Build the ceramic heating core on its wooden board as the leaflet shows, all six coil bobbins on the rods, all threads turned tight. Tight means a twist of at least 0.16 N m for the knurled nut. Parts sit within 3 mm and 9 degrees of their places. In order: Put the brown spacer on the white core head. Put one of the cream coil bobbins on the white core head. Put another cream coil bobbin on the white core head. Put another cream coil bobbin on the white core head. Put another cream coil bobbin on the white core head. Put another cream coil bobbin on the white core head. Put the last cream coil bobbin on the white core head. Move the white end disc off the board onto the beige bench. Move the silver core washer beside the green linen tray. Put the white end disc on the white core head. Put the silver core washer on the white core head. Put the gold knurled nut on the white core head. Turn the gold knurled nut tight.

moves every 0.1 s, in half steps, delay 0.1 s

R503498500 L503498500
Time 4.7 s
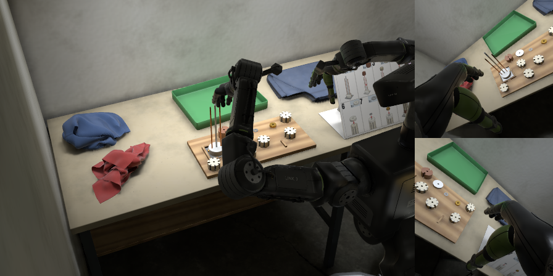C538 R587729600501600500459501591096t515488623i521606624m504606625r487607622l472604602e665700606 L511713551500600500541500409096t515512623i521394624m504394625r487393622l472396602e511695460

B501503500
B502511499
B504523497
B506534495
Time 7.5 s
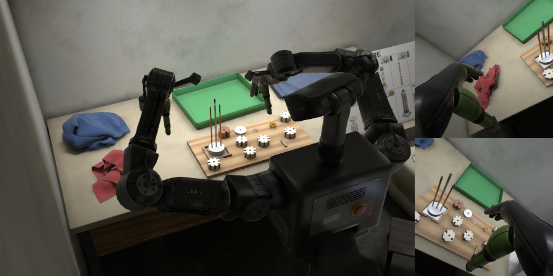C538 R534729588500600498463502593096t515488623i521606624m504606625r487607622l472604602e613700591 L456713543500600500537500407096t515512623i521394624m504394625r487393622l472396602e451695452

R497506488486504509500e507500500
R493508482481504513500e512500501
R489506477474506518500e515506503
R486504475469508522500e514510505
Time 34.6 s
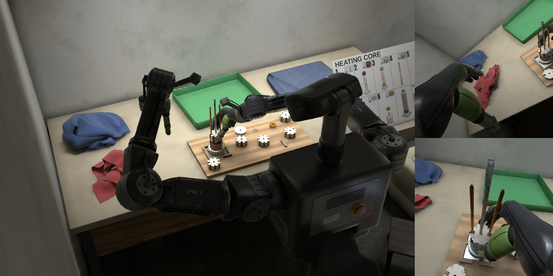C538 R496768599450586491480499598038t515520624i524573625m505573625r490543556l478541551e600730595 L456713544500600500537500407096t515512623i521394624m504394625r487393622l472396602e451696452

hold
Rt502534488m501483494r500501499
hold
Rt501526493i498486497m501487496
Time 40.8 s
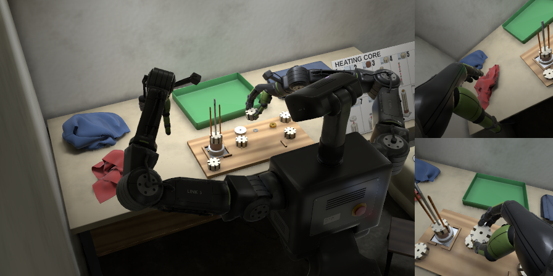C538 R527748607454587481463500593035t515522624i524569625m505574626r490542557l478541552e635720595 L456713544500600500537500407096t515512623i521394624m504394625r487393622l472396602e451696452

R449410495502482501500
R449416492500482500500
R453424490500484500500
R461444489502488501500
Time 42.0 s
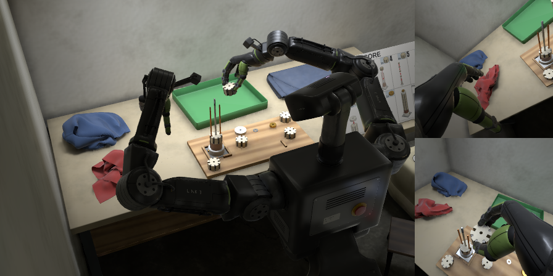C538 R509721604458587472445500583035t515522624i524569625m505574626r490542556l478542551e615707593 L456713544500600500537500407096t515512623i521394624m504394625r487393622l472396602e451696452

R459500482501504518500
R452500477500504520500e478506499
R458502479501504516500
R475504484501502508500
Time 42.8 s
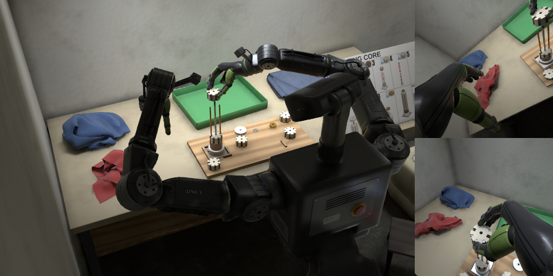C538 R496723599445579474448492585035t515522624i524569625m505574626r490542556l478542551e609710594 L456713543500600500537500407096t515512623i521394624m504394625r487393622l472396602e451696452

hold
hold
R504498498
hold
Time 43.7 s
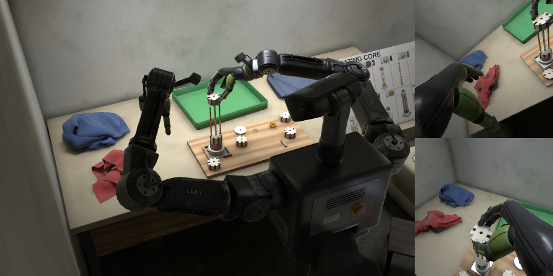C538 R496728599445579474448492585035t515522624i524569625m505574626r490542556l478542551e610713594 L456713543500600500537500407096t515512623i521394624m504394625r487393622l472396602e451696452

R503546500
R501562498e508528506
R501578498e505536506
R503588500e505548506
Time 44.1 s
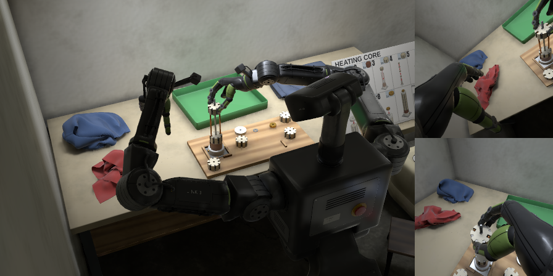C538 R496741599445579474448492585035t515522624i524568625m505574626r490542556l478542551e611721596 L456713543500600500537500407096t515512623i521394624m504394625r487393622l472396602e451695452

R503588500e506550505
R503578500e500544503
R503552500e502532501
R503532500e500518500
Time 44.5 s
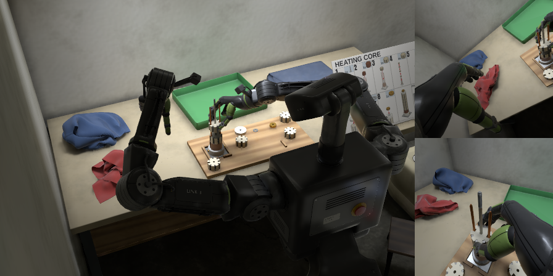C538 R496760599445580474448492585035t515522624i524568625m505574626r490542556l478542551e612730597 L456713544500600500537500407096t515512623i521394624m504394625r487393622l472396602e451695452

R503514500
hold
hold
hold
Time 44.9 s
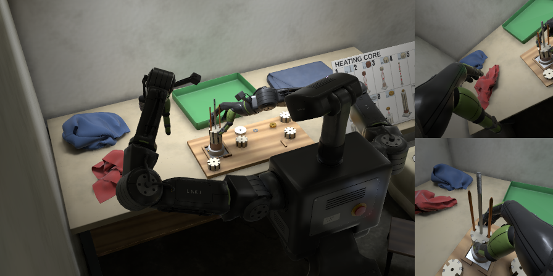C538 R496763599445580474448492585035t515522624i524568625m505574626r490542556l478542551e612731597 L456713543500600500537500407096t515512623i521394624m504394625r487393622l472396602e451696452

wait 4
Rt500516496i499494498m501488496
Rt500501500i500501500m500499500
Rt500498500i500502500m500502500
Rt500496500i500505500m500504500
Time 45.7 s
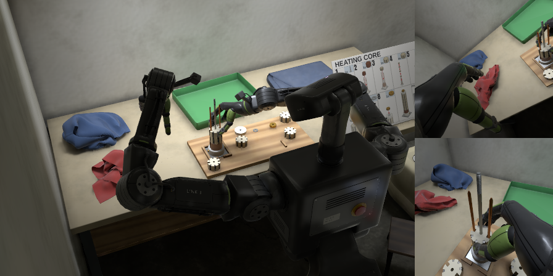C538 R496763599445580474448492585037t515520624i525568625m505575626r490542556l478542551e612731597 L456713544500600500537500407096t515512623i521394624m504394625r487393622l472396602e451696452

Rt500490500i500512501m500510500r500499502l500499501
Rt501488500i500513500m500511499r500499504l501497503
Rt500493500i499510500m501505499l501498505
Rt500498500r500499506
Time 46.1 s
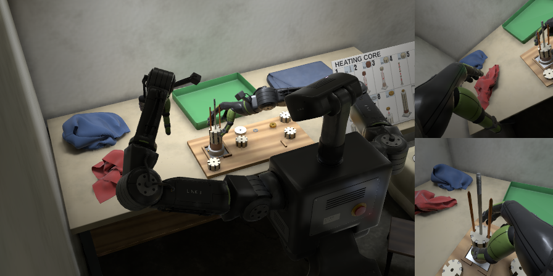C538 R496763599445580474448492585058t515510624i524581625m505585626r490541559l478539553e612731597 L456713544500600500537500407096t515512623i521394624m504394625r487393622l472396602e451696452

hold
Rm500499500r500499505l500501503
R509496504r500500502
R523494512m500499500r500500502l500500502
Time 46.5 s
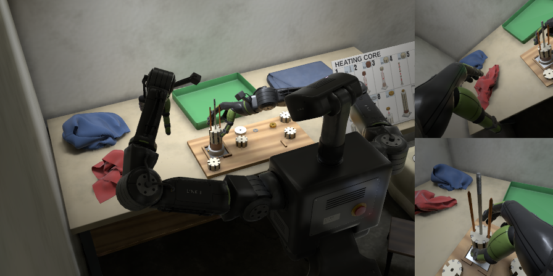C538 R496763599445580474448492585059t515510624i524583625m506584625r490540565l478540557e612731597 L456713543500600500537500407096t515512623i521394624m504394625r487393622l472396602e451696452

R539492521l500500502
R553494529500496500500
R561498532498486496500l501500501
R560504529496474495500
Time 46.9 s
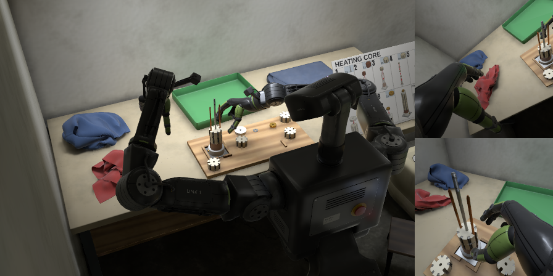C538 R505762604446580473446492584059t515510624i524583625m506583625r490540566l478540559e619731597 L456713544500600500537500407096t515512623i521394624m504394625r487393622l472396602e451696452

R552510523498468493500l501499500
R543516516498466493500
R532520511499466492500
R527528507500466493500e501522498
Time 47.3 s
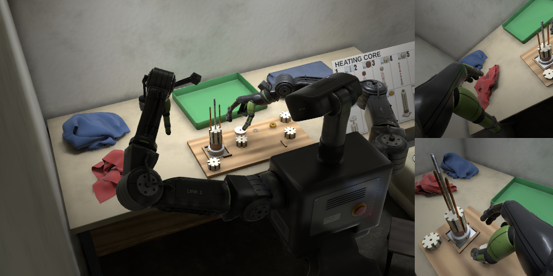C538 R516766609460582459426498567059t515510624i524583625m506583625r490540566l479539559e628733597 L456713544500600500537500407096t515512623i521394624m504394625r487393622l472396602e451696452

R522534504499472494500e496524499
R513536502500482497500e493522500
R508530499501490498500
hold
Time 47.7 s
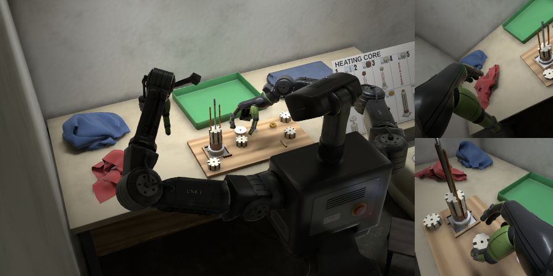C538 R520773609469583453417500555059t515510624i524583625m506583625r490540566l479539559e628738596 L456713544500600500537500407096t515512623i521394624m504394625r487393622l472396602e451696452

R503500500500500500500
hold
R501498498
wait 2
R502498497
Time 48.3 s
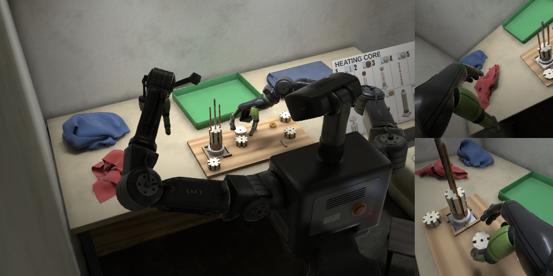C538 R520774609469583453417500555059t515510624i524583625m506583625r490540566l479539559e627738596 L456713544500600500537500407096t515512623i521394624m504394625r487393622l472396602e451696452

hold
hold
hold
R504512501
R503526502
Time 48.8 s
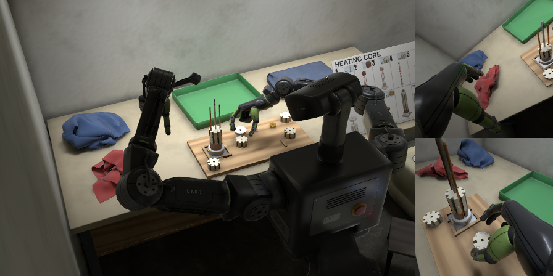C538 R520774609469583453417500555059t515510624i524583625m506583625r490540566l479539559e628739596 L456713544500600500537500407096t515512623i521394624m504394625r487393622l472396602e451696452

R503534502
R503532500
R503528500
R503522500
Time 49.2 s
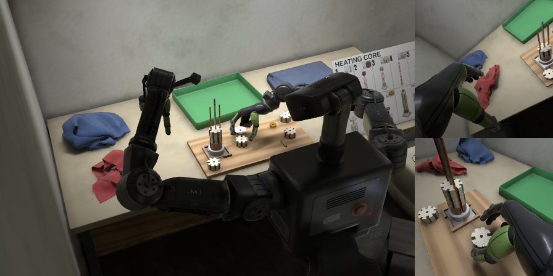C538 R520782609469583453417500555059t515510624i524583625m506583625r490540566l479539559e627743596 L456713544500600500537500407096t515512623i521394624m504394625r487393622l472396602e451696452

R503512500
hold
hold
hold
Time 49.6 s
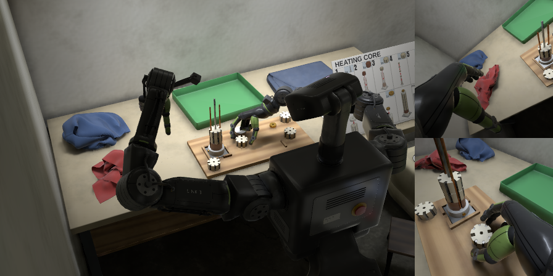C538 R520784610469583453417500555059t515510624i524583625m506583625r490540566l479539559e627744596 L456713544500600500537500407096t515512623i521394624m504394625r487393622l472396602e451696452

hold
Rt500506500i500494500m500495500
hold
Rm500495500
Rt500504500i500496500m500495500
Rt500504500i500496500m500495500
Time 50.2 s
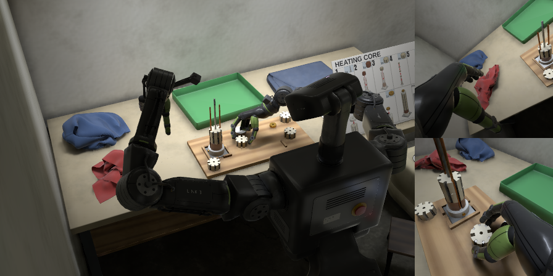C538 R520784610469583453417500555049t515515624i524578625m506579625r490540566l479539559e627744596 L456713544500600500537500407096t515512623i521394624m504394625r487393622l472396602e451696452

Ri500496500m500495500
Rt500504500i500496500m500495500
Rt500501500i500501500m500499500
Rt501513498i500495499m500495498r500500499l500500499
Rt502526494i499489498m500489496r500500497l500500498
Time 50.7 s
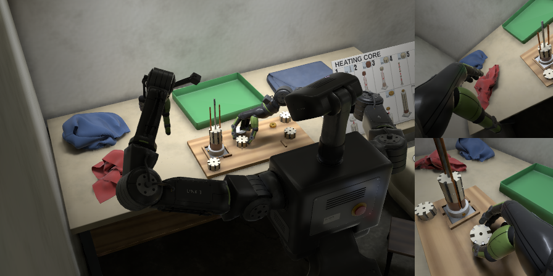C538 R520784610469583453417500555043t515517624i524575625m506574626r490540566l479539559e627744596 L456713544500600500537500407096t515512623i521394624m504394625r487393622l472396602e451696452

R503496500t503534490i498484497m499484495l501500497
R503482500m499484495r500500497
R501464498500504500500t503533489i498483496m499482494r500500497l501501497
R502442494500512500500e509458504
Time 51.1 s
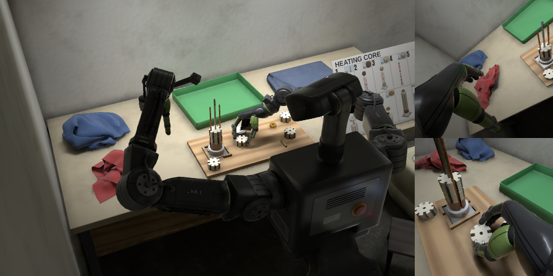C538 R520782610469583453417500555038t515521624i523574625m505574625r490540563l479539556e628742596 L456713544500600500537500407096t515512623i521394624m504394625r487393622l472396602e451696452

R501426488500522500500r500500497l500500498
R500418483502530501500t502532490m501478493r500501497l500500498
R498420479500536500500
R497422478500538500500
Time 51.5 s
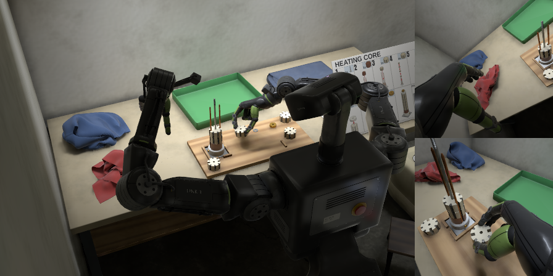C538 R519766607461583460428500569035t516522624i524569625m505575626r490540559l479540554e631729596 L456713543500600500537500407096t515512623i521394624m504394625r487393622l472396602e451696452

R497426478500538500500t502532489m500478492r500501498l500501498
R495428476500538500500
R496430475500538500500e482444494
R496432475500538500500r500501499l500501499e474440491
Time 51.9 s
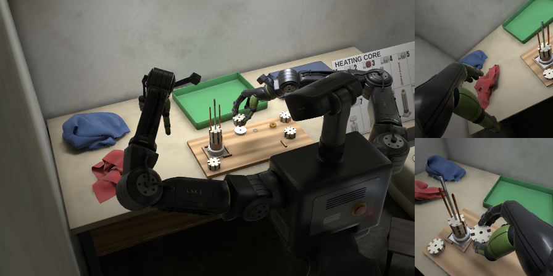C538 R517753603453583471447500585035t516522624i524569625m506575626r490541557l478541552e630720596 L456713544500600500537500407096t515512623i521394624m504394625r487393622l472396602e451696452

R493434475500538500500e468440489
R493436475500538500500
R493436475500538500500
R491436476500538500500
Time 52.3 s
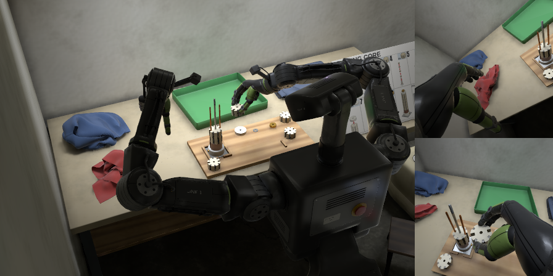C538 R515738599446583485473500596035t516522624i524569625m506575626r490542556l478541551e624708593 L456713543500600500537500407096t515512623i521394624m504394625r487393622l472396602e451696452

R489438477500536500500
R488444479500536500500
R486452482500534500500
R485466487500526500500t501532489i498487497m500477491r499501499e454462474
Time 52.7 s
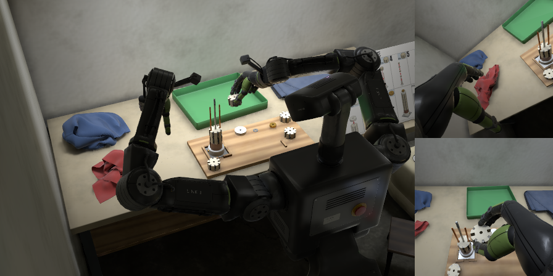C538 R512726595444583500501500600035t516522624i524569625m506575626r490542556l478541551e612696589 L456713543500600500537500407096t515512623i521394624m504394625r487393622l472396602e451696452

R489480492502516501500
R495490496502508501500
hold
hold
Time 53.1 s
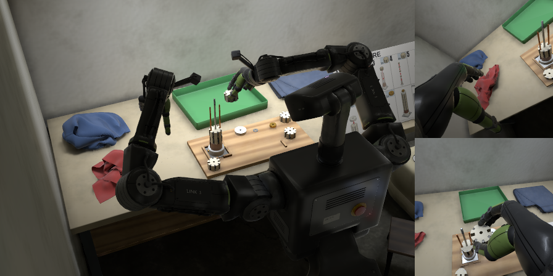C538 R509721593445583509515500599035t515522624i524569625m506575626r490543556l478542551e605691585 L456713543500600500537500407096t515512623i521394624m504394625r487393622l472396602e451695452

hold
hold
hold
R486498505502502504500
R470498510506502509500
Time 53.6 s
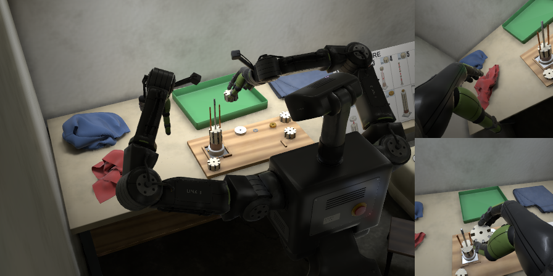C538 R509721593444583509515499599035t515522624i524569625m506575626r490543556l478542551e604691585 L456713543500600500537500407096t515512623i521394624m504394625r487393622l472396602e451695452

R455498514509502511500
R448498517512504514500
R456500513509502511500
R471504509
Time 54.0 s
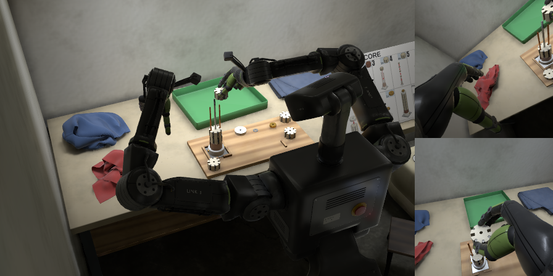C538 R498721597438577516517494598035t515522624i524569625m506575626r490543556l478542551e597693584 L456713543500600500537500407096t515512623i521394624m504394625r487393622l472396602e451695452

R488508503
R498512499502502501500
R503514500e497500498
R503512500
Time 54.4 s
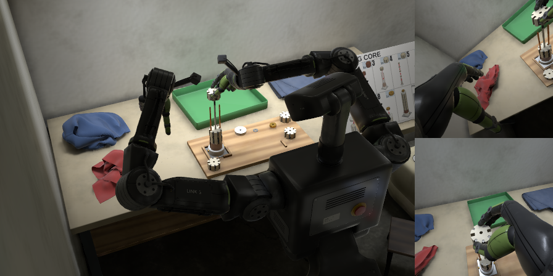C538 R495723598437576517518493598035t515522624i524569625m506575626r490543556l478542551e595694583 L456713544500600500537500407096t515512623i521394624m504394625r487393622l472396602e451695452

hold
R503500500
hold
hold
R503512500
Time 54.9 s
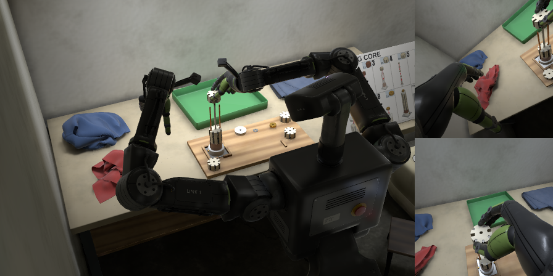C538 R495725598437576517518493598035t515522624i524569625m506575626r490543556l478542551e595694583 L456713543500600500537500407096t515512623i521394624m504394625r487393622l472396602e451695452

R503526500
R503530500
R503530500
R503536500
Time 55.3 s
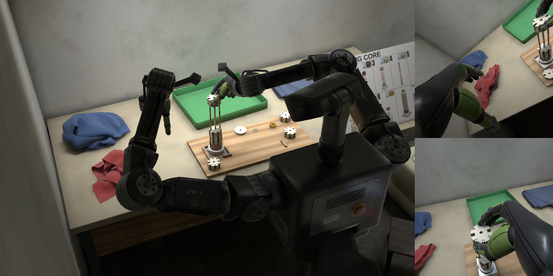C538 R495730598437576517518493598035t515522624i524569625m506575626r490543556l478542551e595697585 L456713543500600500537500407096t515512623i521394624m504394625r487393622l472396602e451695452

R503548500
R503562500e493526510
R502574501e490532510
R502572501e489534509
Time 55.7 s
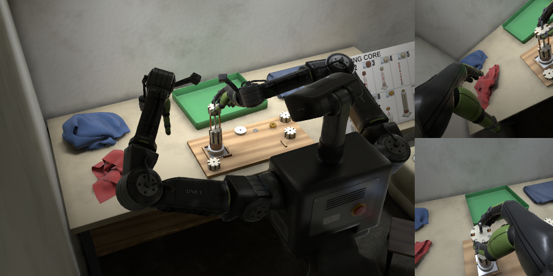C538 R495743598437576517518493598035t515522624i524569625m506575626r490543556l478542551e593703587 L456713543500600500537500407096t515512623i521394624m504394625r487393622l472396602e451695452

R503564500e491532509
R503544500e494522505
R503526500e496512502
R503510500
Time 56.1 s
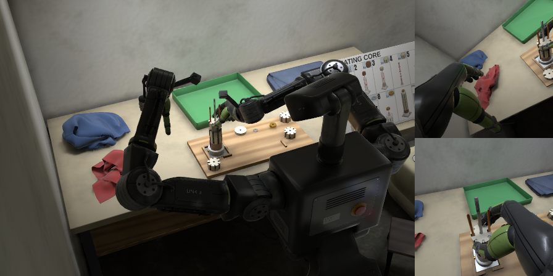C538 R495755598437576517518493598035t515522624i524569625m506575626r490543556l478542551e592708589 L456713543500600500537500407096t515512623i521394624m504394625r487393622l472396602e451695452

hold
hold
Rt500517496i499494498m501488496
Rt500501500i500500501m500499500
Rt500498500i500502500m500502500
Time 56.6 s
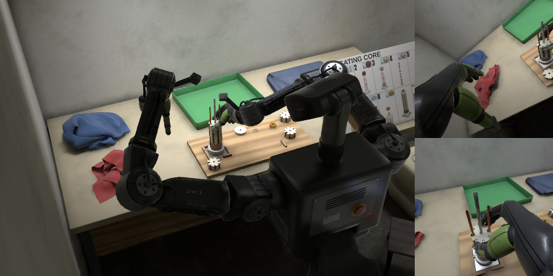C538 R495756598437576517518493598035t515522624i524569625m506575626r490543556l478542551e592708588 L456713543500600500537500407096t515512623i521394624m504394625r487393622l472396602e451695452

Rt500496500i500505500m500504500
Rt501490500i500513500m500510500r500499502l500499501
Rt501488500i500513500m500511499r501497503l501497503
Rt500492500m500504499r500499505l501498505
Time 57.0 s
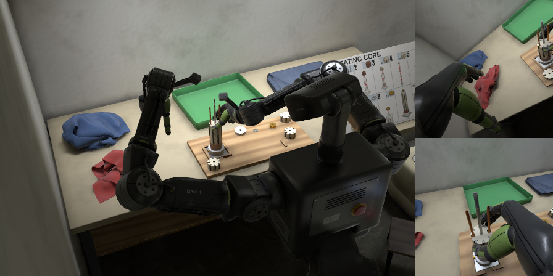C538 R495756598437576517518493598045t515517624i524574625m506580626r490543556l478541551e592708588 L456713543500600500537500407096t515512623i521394624m504394625r487393622l472396602e451695452

Rt500497500r500499503
Rt500501500r500501505l500500503
Rr500499505l500501503
R510498497r500499505
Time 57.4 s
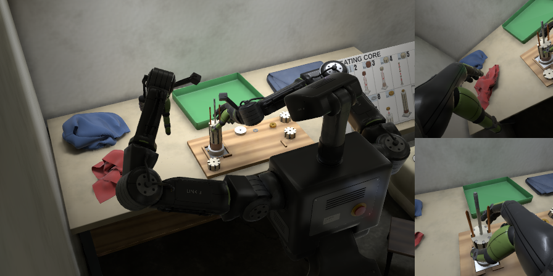C538 R495756598437576517518493598059t515509624i524583625m506584625r490541562l478539556e592708588 L456713543500600500537500407096t515512623i521394624m504394625r487393622l472396602e451695452

R526496494l500500502
R545494493500498500500
R561494495498496499500
R576496501497492498500l501500501e573490516
